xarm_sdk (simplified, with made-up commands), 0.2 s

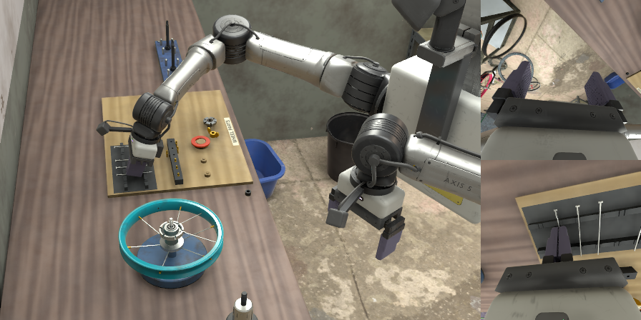R 541 -514 883, 26 -14 -95, -47 -89 1, 0. L 500 136 1140, 0 0 -100, 0 -100 0, 94. Base. Camera 1157 561 1830, -54 -60 -60, -77 64 5
right.set_servo_cartesian([540.8, -514.3, 883.2, 179.6, -17.4, -27.6])
right.set_gripper_position(3)
left.set_servo_cartesian([499.7, 135.9, 1139.7, 180.0, 0.0, 0.0])
left.set_gripper_position(850)
base.move(0.0, 0.0, 0.0)

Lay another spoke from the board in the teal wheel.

right.set_servo_cartesian([540.9, -513.6, 888.2, 179.6, -17.4, -27.6])
right.set_gripper_position(0)
